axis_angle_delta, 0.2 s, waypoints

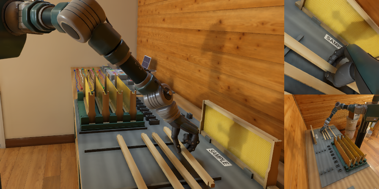R 132 -719 910, 0 0 -100, 61 -79 0, 14, tips 15 33 123, 23 63 125, 6 62 125, -10 41 57, -21 40 52. Base. Camera -715 -898 1323, 90 36 -25, 38 -93 3

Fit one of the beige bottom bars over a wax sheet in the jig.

position: 1.9 2.3 2.6; rotation: 0.32 -0.76 0.57 0.1; gripper: 0.0; thumb: 0.1 2.1 -0.8; index: -0.2 -1.2 -0.4; middle: -0.1 -1.2 -0.5; ring: 0.0 0.1 -0.2; little: 0.0 0.1 -0.1
base: 0.0 0.0 0.0
